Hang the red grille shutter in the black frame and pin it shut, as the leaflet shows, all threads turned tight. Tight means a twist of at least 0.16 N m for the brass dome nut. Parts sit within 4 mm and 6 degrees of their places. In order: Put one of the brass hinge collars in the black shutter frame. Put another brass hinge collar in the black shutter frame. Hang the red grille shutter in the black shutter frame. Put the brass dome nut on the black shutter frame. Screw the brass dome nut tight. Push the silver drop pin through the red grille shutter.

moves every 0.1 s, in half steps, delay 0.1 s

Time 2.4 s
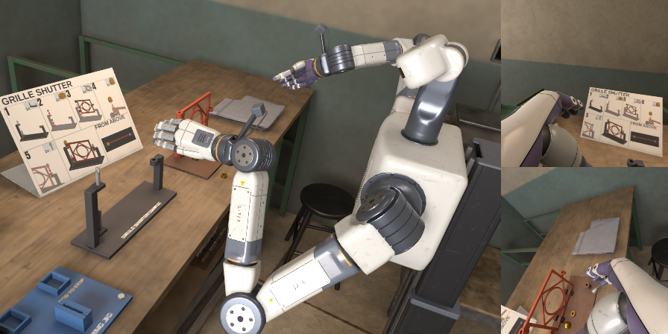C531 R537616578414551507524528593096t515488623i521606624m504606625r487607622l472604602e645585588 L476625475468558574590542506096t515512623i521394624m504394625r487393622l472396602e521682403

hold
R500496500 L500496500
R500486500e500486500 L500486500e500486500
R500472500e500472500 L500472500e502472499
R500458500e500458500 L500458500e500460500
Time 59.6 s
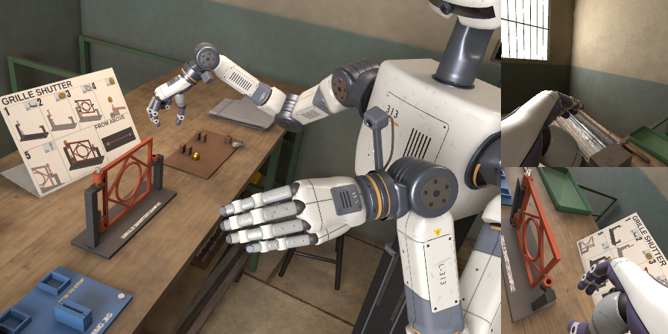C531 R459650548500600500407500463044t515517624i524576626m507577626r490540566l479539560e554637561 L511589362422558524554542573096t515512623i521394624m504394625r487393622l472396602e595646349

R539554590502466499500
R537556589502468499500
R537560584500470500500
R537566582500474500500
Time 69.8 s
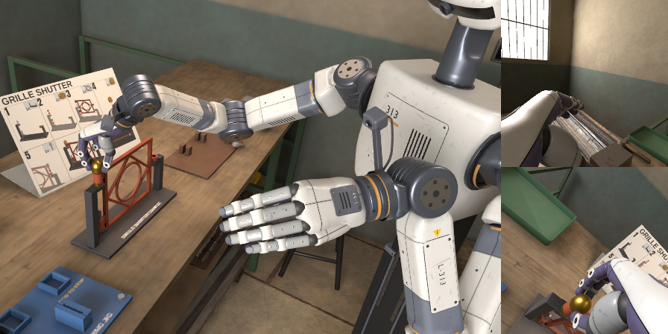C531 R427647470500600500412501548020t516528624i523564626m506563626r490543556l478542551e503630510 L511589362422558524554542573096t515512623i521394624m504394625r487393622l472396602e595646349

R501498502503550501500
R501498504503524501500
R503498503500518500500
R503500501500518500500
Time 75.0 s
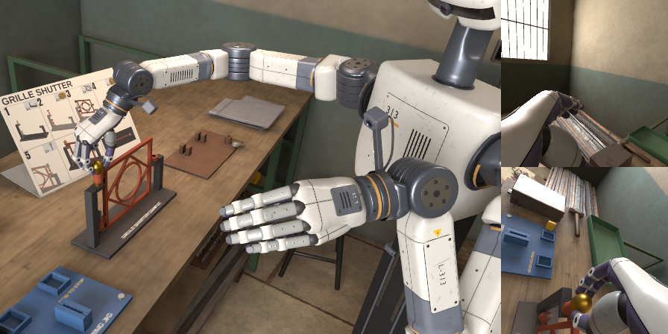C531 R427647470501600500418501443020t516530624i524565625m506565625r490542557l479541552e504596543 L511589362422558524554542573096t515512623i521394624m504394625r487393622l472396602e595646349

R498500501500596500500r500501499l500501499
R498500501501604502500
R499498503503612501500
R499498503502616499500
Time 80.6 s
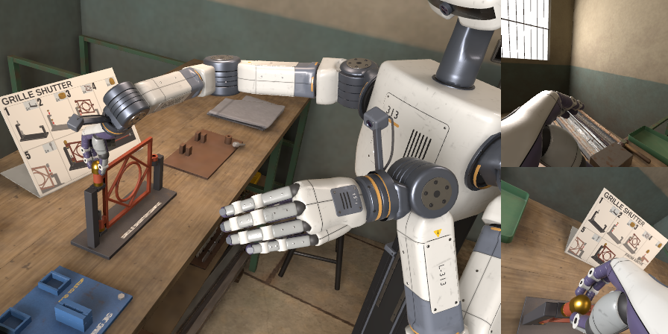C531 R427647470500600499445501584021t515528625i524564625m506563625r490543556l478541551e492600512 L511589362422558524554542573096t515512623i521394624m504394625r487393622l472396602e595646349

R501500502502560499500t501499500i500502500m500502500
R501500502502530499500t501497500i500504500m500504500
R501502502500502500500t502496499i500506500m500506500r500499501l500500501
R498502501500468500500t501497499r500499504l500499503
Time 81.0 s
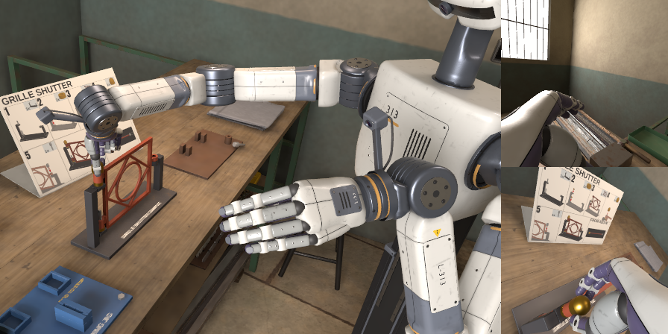C531 R427647470500600500479500598027t515524625i524566625m506566625r490543556l478541551e491601504 L511589362422558524554542573096t515512623i521394624m504394625r487393622l472396602e595646349

R498502501500436500500t500499499m500503500e506490564
R500500500500408500500r500499507l501498505
R503500501499392498500t499501500r500499505l500500503
R503500501497384499500r500499505l500500503
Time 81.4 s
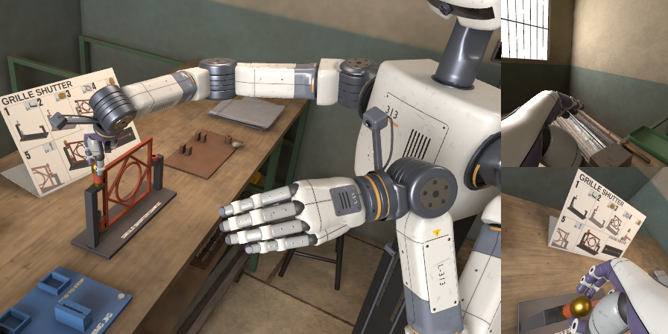C531 R427647470500600501435500576032t516522624i524570625m506570625r490541562l478540556e494599520 L511589362422558524554542573096t515512623i521394624m504394625r487393622l472396602e595646349

R501500502497382499500r500500502l500500502e536486604
R500500500497382499500r500500502
R499498498498384501500
R502498499498394501500l501500501e528484556
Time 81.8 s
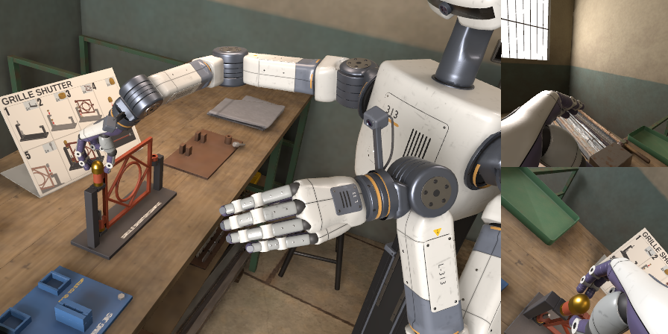C531 R427647470501600501400501505032t515523624i524570625m506570625r490540566l478540558e501597538 L511589362422558524554542573096t515512623i521394624m504394625r487393622l472396602e595646349

R500498500496404501500
R498498501496412500500
R497500499497414499500l500499501
R497498499498414501500
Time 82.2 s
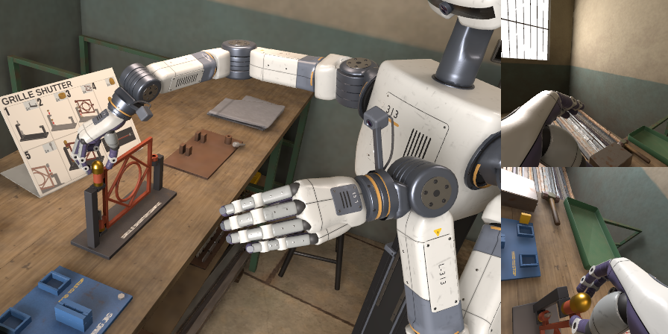C531 R427647470501600501419501441032t515523624i524570625m506570625r490540566l479540559e504595543 L511589362422558524554542573096t515512623i521394624m504394625r487393622l472396602e595646349

R497500499498414501500
R498500501497412499500
R499500498497408499500
R499500498500402500500e459506413
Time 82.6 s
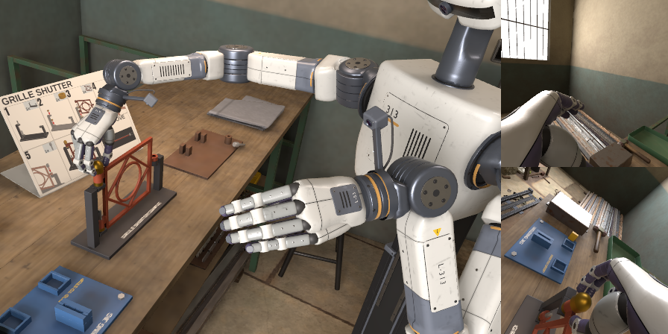C531 R427647470501600500468501405032t515523624i524570625m506570625r490540566l479539560e499599535 L511589362422558524554542573096t515512623i521394624m504394625r487393622l472396602e595646349

R499502498500398500500t500504500i500496500m500496500
R499500498500414500500
R501500497500436500500t500504500i500496500m500496500
R501498502502466499500t500503500i500496500m500495500
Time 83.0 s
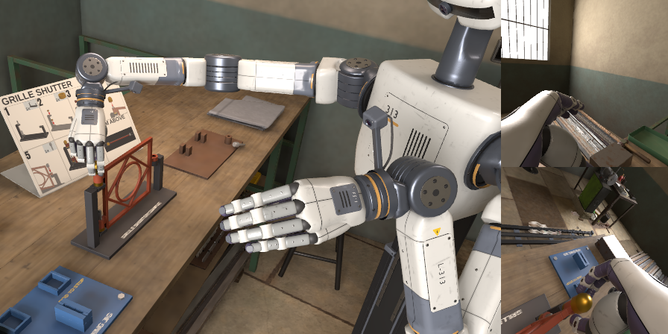C531 R427647470500600499530499405025t515526624i524567625m506567625r490540566l479539560e492597514 L510589362422558524554542573096t515512623i521394624m504394625r487393622l472396602e595646349

R501498504502486499500t500503500i500496500
Rt500499500i500498500m501500500
Rt500503499m500498499r500500499
Rt501507498i499497499m500496498r500500497l500501498
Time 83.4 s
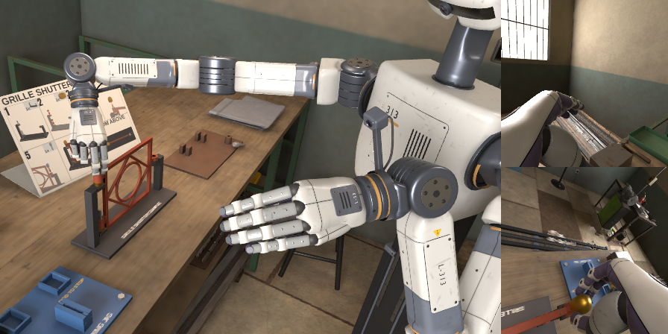C531 R427647470501600500540500409023t515527624i524565626m507566626r490540566l479539560e491596510 L511589362422558524554542573096t515512623i521394624m504394625r487393622l472396602e595646349

R499502503502516499500t501511497i499495498m499494497l501500497
R499500503500542500500m500494498r500500497l501501497
R500500504501572502500t500508499r500500497l501501497e533510618
R500500504501594502500i499495499r500500497
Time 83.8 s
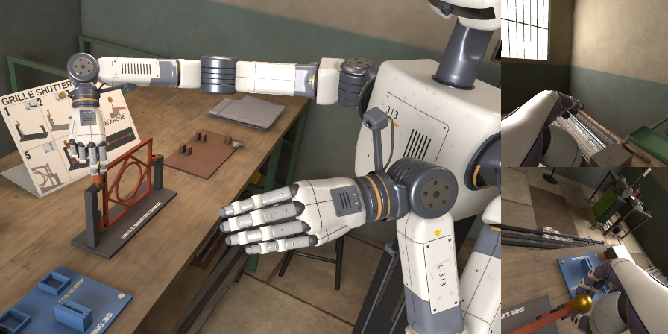C531 R427647470501600501523500403021t515529623i524565625m506565625r490540563l479540557e494598523 L511589362422558524554542573096t515512623i521394624m504394625r487393622l472396602e595646349

R501500502498604501500t500508498i498494499m500494498r500500497l500500498
R501500502498600501500t501508498m500493498r500500497l500500498
R501500502498594501500l500500498
R498500501499588503500i499493498r500501497l500501498
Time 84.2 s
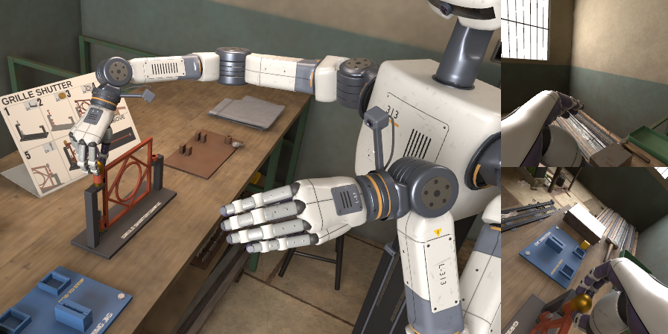C531 R427647470501600501456501410020t515530624i524565626m507566626r490540559l479540554e502597540 L511589362422558524554542573096t515512623i521394624m504394625r487393622l472396602e595646349

R498500501499586503500
R499500503500584500500
R499500503500588500500r499501499l500501499
R499500503500592500500
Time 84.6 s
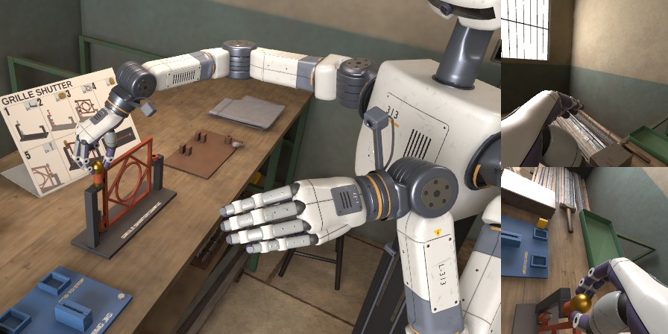C531 R427647470501600500413501451020t516529624i524565625m507565626r490541557l478541552e503595543 L511589362422558524554542573096t515512623i521394624m504394625r487393622l472396602e595646349

R499500503501598502500
R499500503503608501500t499509498i499494499r500502499e468504440
R499500503502614499500
R498500501500618500500t499509498i499495499m499496498
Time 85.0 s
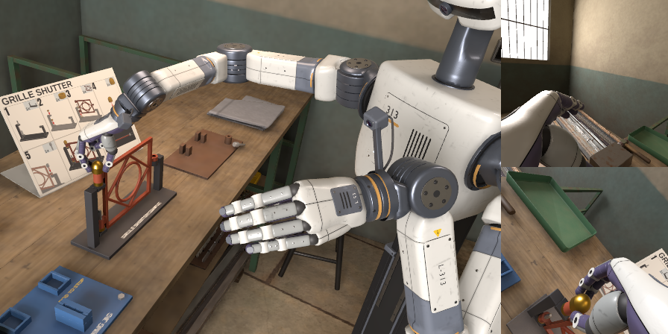C531 R427647470501600500402501521021t516528624i524564625m507564625r490543556l478542551e498596532 L511589362422558524554542573096t515512623i521394624m504394625r487393622l472396602e595646349

R499500503502618499500t499507498i499497499m499498499
R499500503503618501500t500508498e469508388
R499500503502606499500t500505499i500499500m500499500
R501500502502582499500t501501500i501500500m501500500
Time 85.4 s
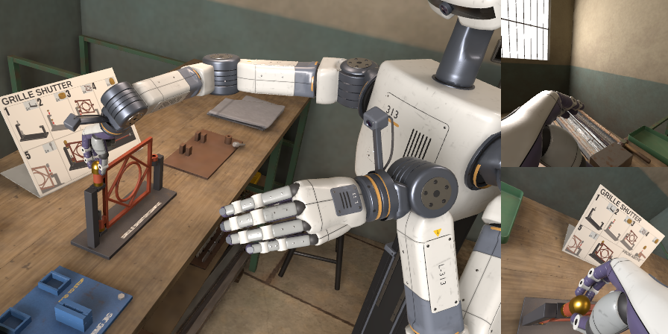C531 R427647470500600500449500586021t514527624i524563625m506563625r490543556l478542551e492599511 L511589362422558524554542573096t515512623i521394624m504394625r487393622l472396602e595646349

R501500502502554499500t502499500i500502500m501502500
R501502502t502497500i500504500m500504500
R501502502500494500500t502496500i500507500m500506500r500499502l500499501
R500502500500462500500i500505500r500498503l501498503
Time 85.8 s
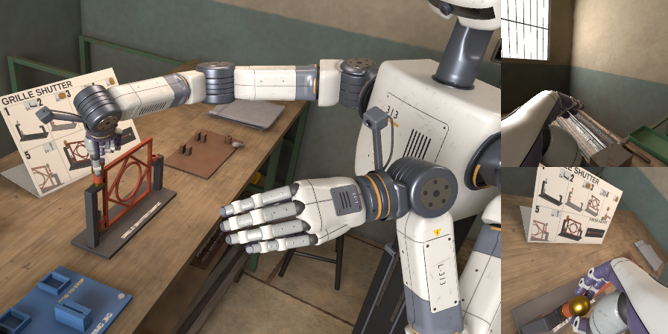C531 R427647470500600500479500598028t514523625i524566625m507566625r490543556l478542551e491599505 L511589362422558524554542573096t515512623i521394624m504394625r487393622l472396602e595646349

R500500500500430500500t501499500m500503500r500498507l501498506e507492568
R500500500499404498500t500501500r500500504
R501500502499390498500i499500500r500500502
R501500502497384499500r500500502l500500502e531486606
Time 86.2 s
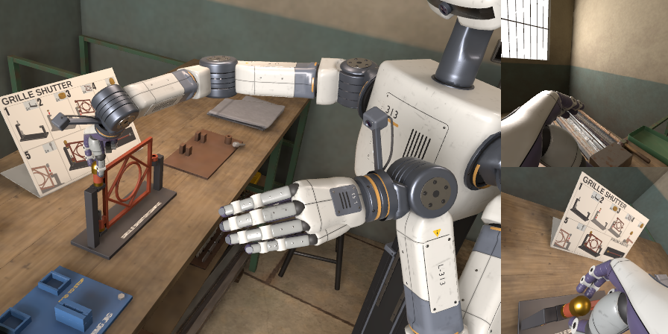C531 R427647470501600501432500574033t515522625i524570625m507570625r490542562l479540557e494598521 L511589362422558524554542573096t515512623i521394624m504394625r487393622l472396602e595646349

R500500500497382499500
R500498500498382501500r500500502l500500502
R502500499498386501500r500500502
R500498500496398501500e527484552
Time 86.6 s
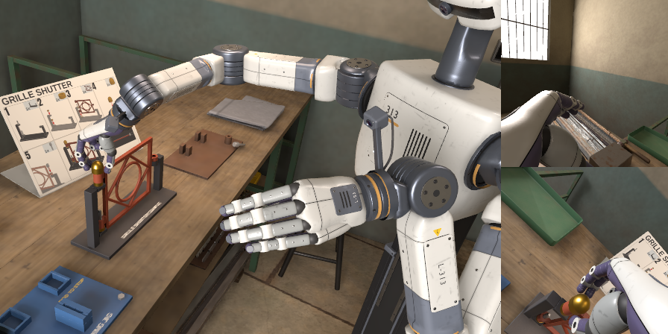C531 R427647470501600501400501501032t515523625i523570625m506570625r490541564l478539559e501596539 L511589362422558524554542573096t515512623i521394624m504394625r487393622l472396602e595646349

R498498501496404500500r500499501
R497498499496412500500r500499501
R497500499498416501500
R497500499498416501500
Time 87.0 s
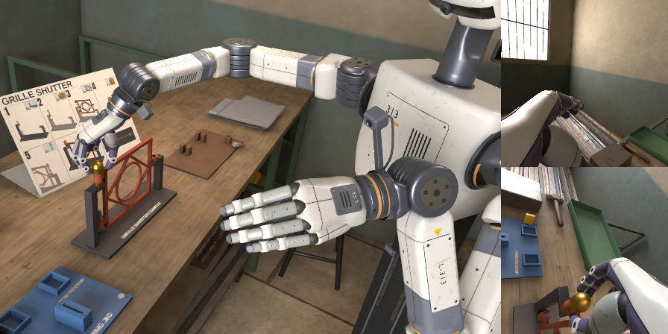C531 R427647470501600501421501439032t515523625i523570625m506570625r490540566l478539559e503595543 L511589362422558524554542573096t515512623i521394624m504394625r487393622l472396602e595646349

R498498501497414499500
R500498500497412499500
R499500498498410501500
R499502498500402500500e461506410
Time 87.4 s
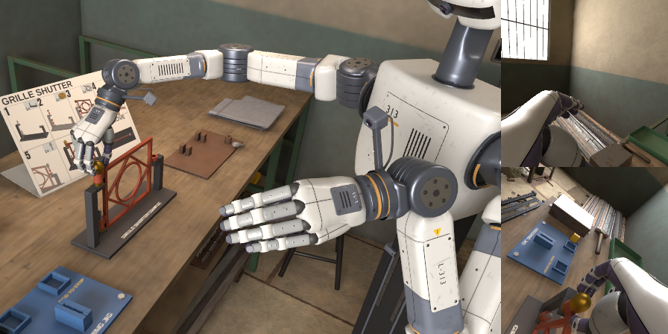C531 R427647470501600500470500405032t515523625i523570625m506570625r490540566l478539559e499598535 L511589362422558524554542573096t515512623i521394624m504394625r487393622l472396602e595646349

R497500499500402500500t500506500i500495500m500495500
R499498498500418500500
R501500497500440500500t500506500i500495500m500495500
R503500501502468499500t500505500i500501500m500501500
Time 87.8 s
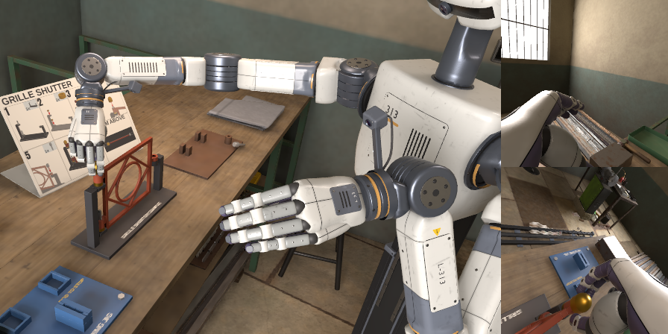C531 R427647470500600499531499405024t515528625i524567626m506567625r490540566l478539559e492597514 L510589362422558524554542573096t515512623i521394624m504394625r487393622l472396602e595646349

R501500504502488499500t500504499i500498500m500499500
Rt500508498i500496499m500497499r500500498l501500499
R500500500t501509497i499494499m500494498r500500497l501500497
Rt501507498i499496499
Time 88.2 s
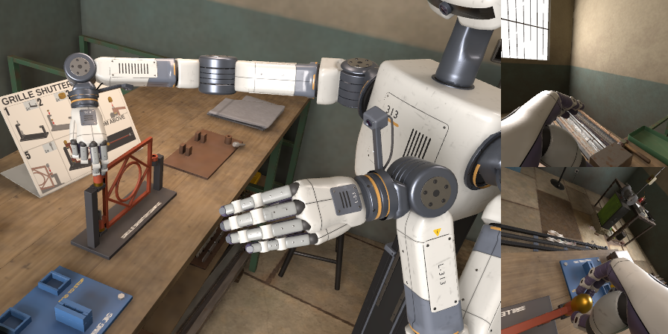C531 R427647470501600500540499408022t515530625i524566626m506567626r490540565l479539559e491596510 L511589362422558524554542573096t515512623i521394624m504394625r487393622l472396602e595646349

R500500500501518502500r500500497l500500497
R499500503501544502500m499496499r500500497
R499498503500574500500t501509498l500500498e530508611
R499500503500596500500m500496498r500500497l501501498
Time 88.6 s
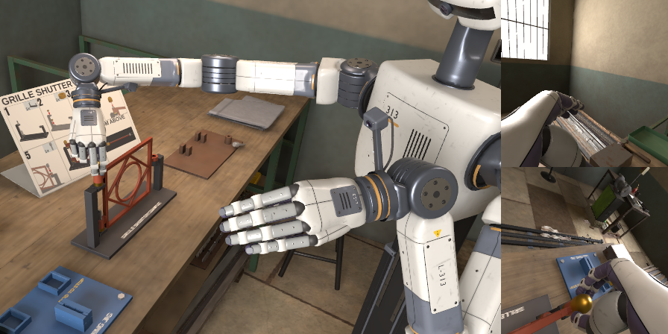C531 R427647470500600501521501402021t515529624i523566625m506566625r490540561l479540555e494598523 L511589362422558524554542573096t515512623i521394624m504394625r487393622l472396602e595646349

R501500502498604501500t501510497i499495498m500494498l501501498
R500498500499598503500i499494498r500501497l500501498
R498498501499590503500l500500498e529480557
R498498501499588503500l500501498
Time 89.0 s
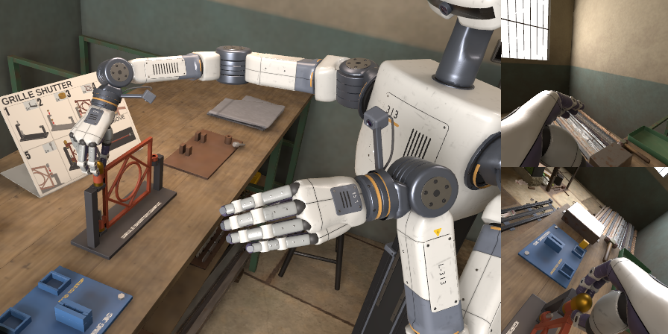C531 R427647470501600501454501411021t516530624i524566625m506566625r490541558l479541553e502596541 L511589362422558524554542573096t515512623i521394624m504394625r487393622l472396602e595646349

R498498501498584501500m500495498r500501499
R498498501500582500500
R498498501500586500500
R498498501500590500500t499510497r499501499
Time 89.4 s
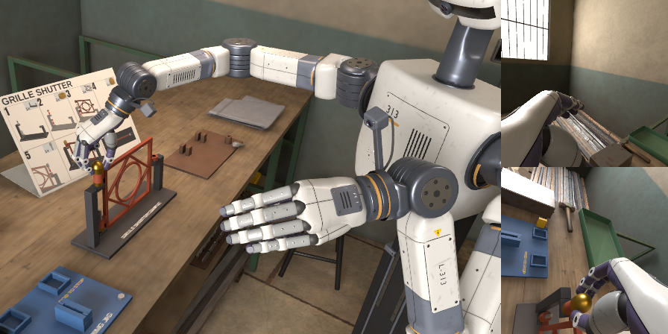C531 R427647470501600500409501459021t516530624i524566625m506565625r490542557l479542551e503594543 L511589362422558524554542573096t515512623i521394624m504394625r487393622l472396602e595646349

R498498501501598502500
R497498503501608502500
R497498503501616502500e463510422
R497498503502618499500
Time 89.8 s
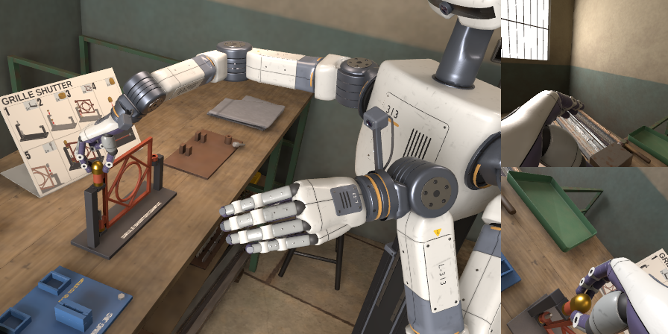C531 R427647470500600500402500520021t516529624i524565625m506565625r490542556l478542551e498596532 L511589362422558524554542573096t515512623i521394624m504394625r487393622l472396602e595646349

R497498503502620499500e462506392
R497498503502620499500
R499498503502608499500t500507499i500498500m500499500
R501498502502582499500t501502500i500501500m500501500
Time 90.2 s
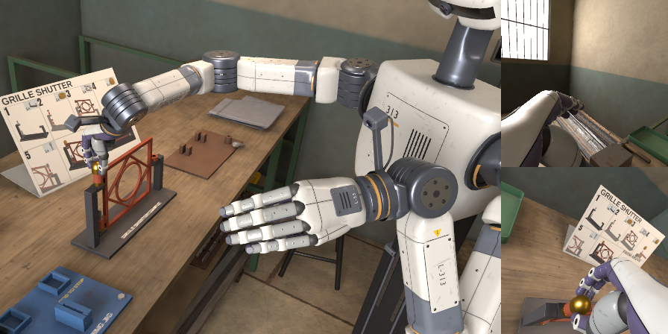C531 R427647470500600500449500586021t514527624i523564625m506564624r490542556l478542551e491598511 L511589362422558524554542573096t515512623i521394624m504394625r487393622l472396602e595646349

R501500502502552499500t502499500i500503500m500502500
R501500502500524500500t502497500i500505500m500504500
R501502502499494498500i500503500m500504500
R501502502499462498500e503492540
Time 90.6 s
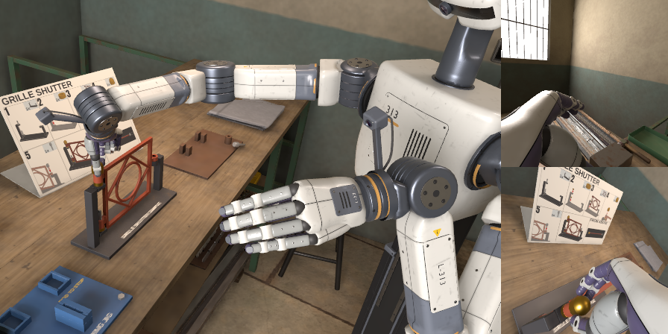C531 R427647470500600500479500598029t515524625i523568625m506567625r490542556l478542551e491599505 L511589362422558524554542573096t515512623i521394624m504394625r487393622l472396602e595646349

R498502501500432500500
R498500501500404500500i500501500r500499501l500499501
R503500501499388498500
R503500501497382499500r500499502l500499501e532484608
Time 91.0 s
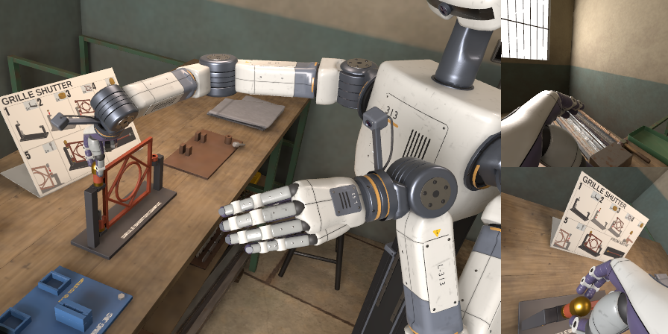C531 R427647470501600501432500573030t515523625i523569625m506569625r490542557l478541551e494597522 L511589362422558524554542573096t515512623i521394624m504394625r487393622l472396602e594646349

R503500501497384499500l500500502
R500500500497382499500m500501501r500498503l500500503
R499500498498388501500i500501501r500499506l501499502
R499500498496396501500l501498503e531484557
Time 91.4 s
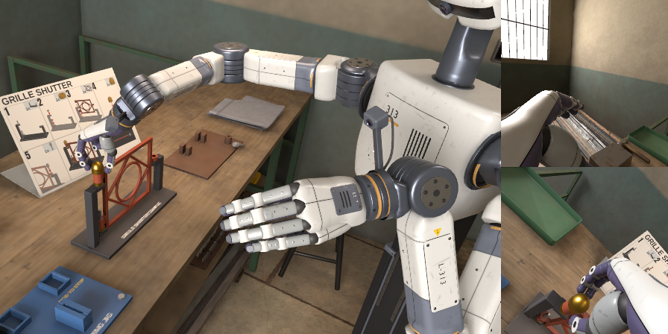C531 R427647470501600501400501501031t515523625i523569625m506569625r490540560l478541554e501595539 L511589362422558524554542573096t515512623i521394624m504394625r487393622l472396602e595646349

R500500500496404500500m500501500r500500503l501498503
R498498501497412499500r500500502
R498500501498418501500r500500502l500500502
R497500499498418501500
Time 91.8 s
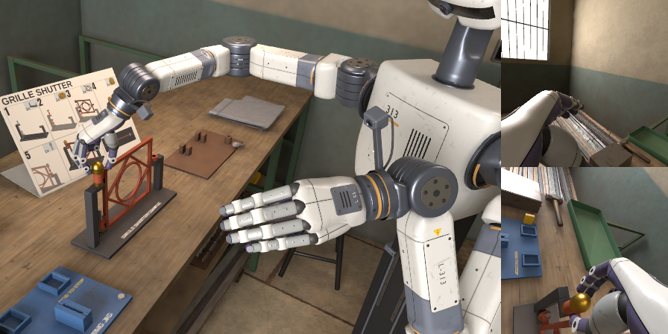C531 R427647470501600501421501439032t515523625i523570626m506570625r490539564l479538557e503593543 L511589362422558524554542573096t515512623i521394624m504394625r487393622l472396602e595646349

R497500499497416499500r500501501l500500502
R497498499497414499500
R500500500498410501500
R500500500500404500500
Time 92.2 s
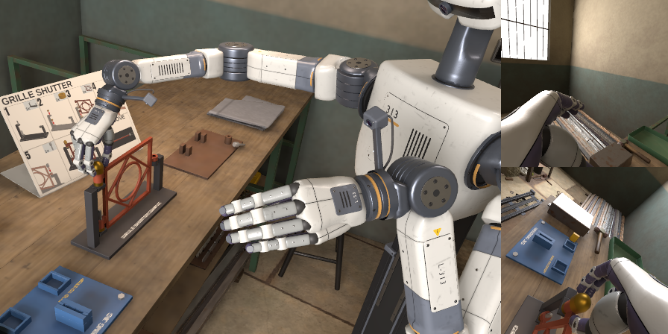C531 R427647470501600500469501405032t515523625i523570626m506571625r490540566l478538559e499597535 L511589362422558524554542573096t515512623i521394624m504394625r487393622l472396602e595646349

R500502500500402500500t500506500i500494500m500495500
R499500498500416500500
R501500497500436500500t500506500i500496500m500495500
R502498499502464499500t500505500i500500499m500501500
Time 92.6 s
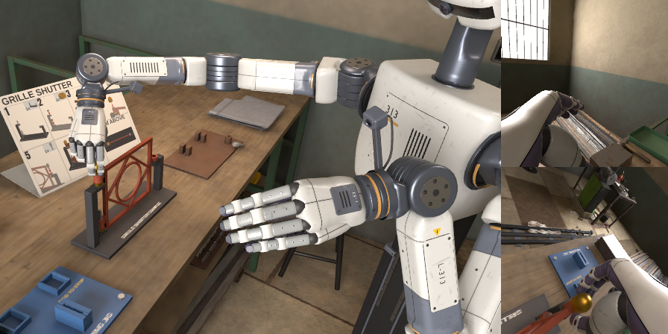C531 R427647470500600499530499405024t515528625i524567626m506567626r490540566l478538559e492597514 L510589362422558524554542573096t515512623i521394624m504394625r487393622l472396602e595646349

Rt500504499i500496499m500499499
Rt500508498i500494499m500497499r500500498l501501499
Rt501512496i499492498m500494498r500500497l501501497
Rm500494498r500500497
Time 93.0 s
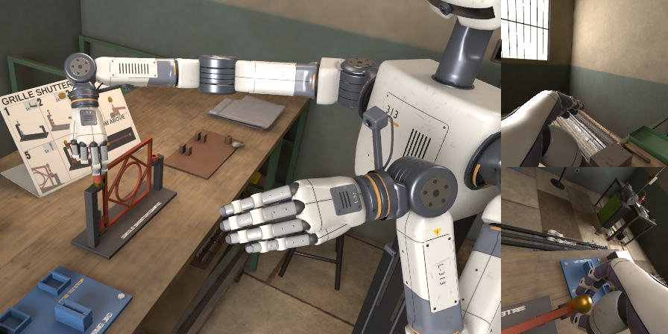C531 R427647470501600500540500408022t515529625i524565626m506567625r490540565l479539559e491596511 L511589362422558524554542573096t515512623i521394624m504394625r487393622l472396602e595646349

R498500501500514500500t502512496i499493498m500493498r500500497l501500497
R498500501500542500500r500500497
R499500503501572502500r500500497l500500498e532508614
R499500503501594502500r500500497l500500498
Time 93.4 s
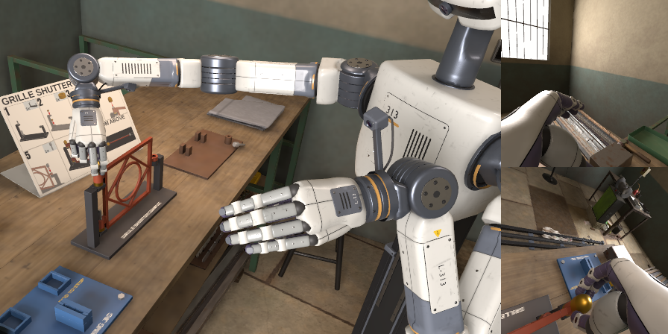C531 R427647470501600501522501402020t516529624i524564625m506565625r490540561l479539555e494598523 L511589362422558524554542573096t515512623i521394624m504394625r487393622l472396602e595646349

R499500503498602501500
R499500503498598501500t500512497r500501497l500501498
R499500503499592503500
R499500503501586502500
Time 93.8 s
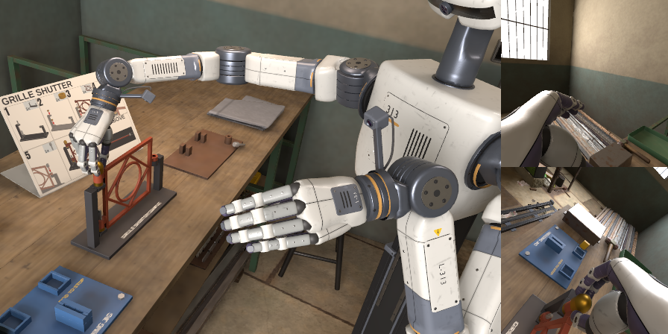C531 R427647470501600500456501410020t516530624i525565625m506565625r490541558l479540553e502596541 L511589362422558524554542573096t515512623i521394624m504394625r487393622l472396602e595646349

R499500503500584500500r500501499l500501499
R498500501500582500500
R499500503500586500500
R499500503500590500500r499501499l500501499
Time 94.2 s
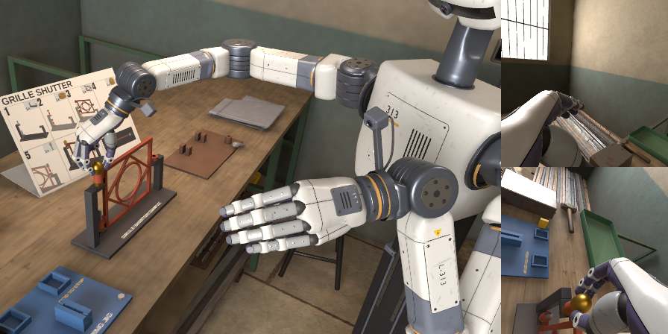C531 R427647470501600500413501450020t516530624i525565625m506565625r490542557l478541552e503594543 L511589362422558524554542573096t515512623i521394624m504394625r487393622l472396602e595646349

R497500503500598500500
R497500503503608501500e468504441
R497500503503616501500
R497498503502618499500
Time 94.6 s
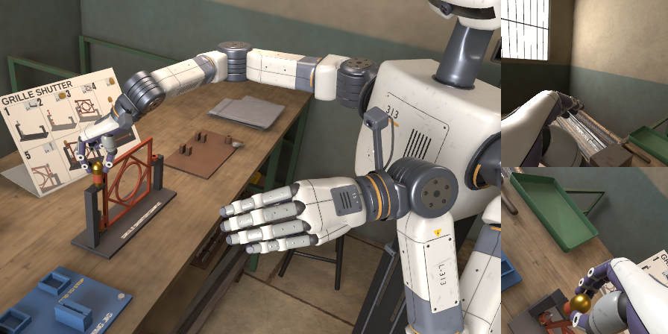C531 R427647470500600500402500519020t516529624i525564625m506565625r490542556l478542551e498596532 L511589362422558524554542573096t515512623i521394624m504394625r487393622l472396602e595646349

R497500503502618499500e464508396
R497500503502618499500
R500498504502608499500t500508498i499497499m500498499
R501498504502586499500t501502500i500501500m500501500
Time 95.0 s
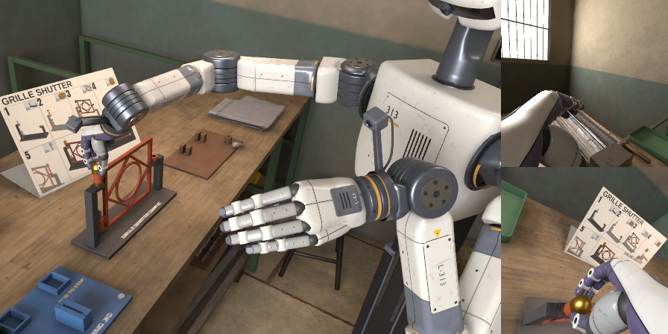C531 R427647470500600500447500585021t514527625i524563625m506564625r490542556l478542551e491598512 L511589362422558524554542573096t515512623i521394624m504394625r487393622l472396602e595646349

R501500504502556499500t502499500i500503500m500502500
R501500502500528500500t503498500i500505500m500504500
R501502502500502500500t502497499i500506500m500505500r500499501l500499501
R500502500500476500500t501498499m500504500r501497503
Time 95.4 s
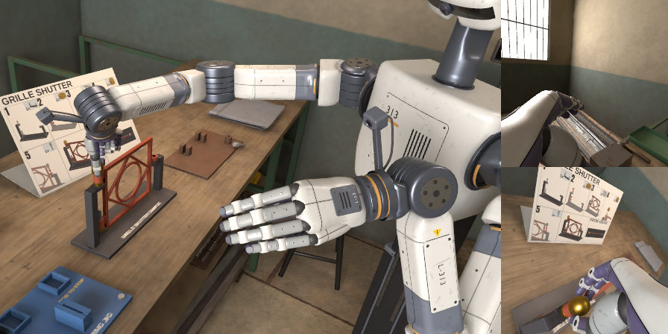C531 R427647470500600500479500598028t515524625i524567625m506567625r490542556l478542551e491599505 L511589362422558524554542573096t515512623i521394624m504394625r487393622l472396602e595646349

R500502500500454500500r500498506l500499504e502492544
R500500500499434498500t499500500l501497505
R500500500499424498500l501498506
R500500500498420501500r500500502
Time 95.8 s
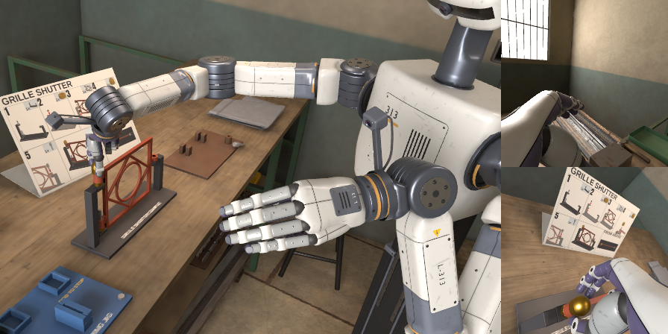C531 R427647470501600501446500584032t516523624i524570625m506570625r490540562l478539556e492597516 L511589362422558524554542573096t515512623i521394624m504394625r487393622l472396602e595646349

R500500500498426501500t500505500i499496500m500496500r500500504l501500503
R500500500498442501500t500505500
R502500499500462500500t500505500i500496500m500496500e512492536
R500500500500482500500t500499500i500496500m500496500
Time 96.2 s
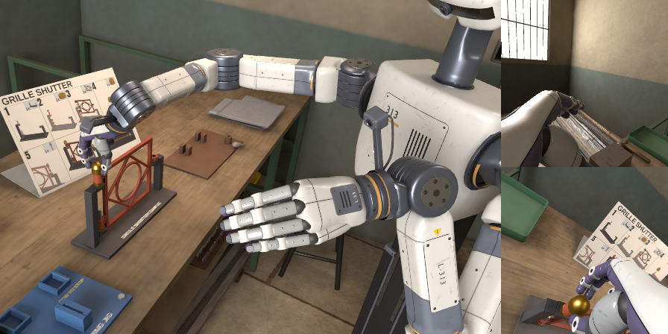C531 R427647470500600500414500551026t515525625i523567625m506567625r490540566l479539559e496597527 L511589362422558524554542573096t515512623i521394624m504394625r487393622l472396602e595646349

Ri500496500m500496500
Ri500498500m500496500
Ri500501500m500495500
Rt500502500i500499500m499500500
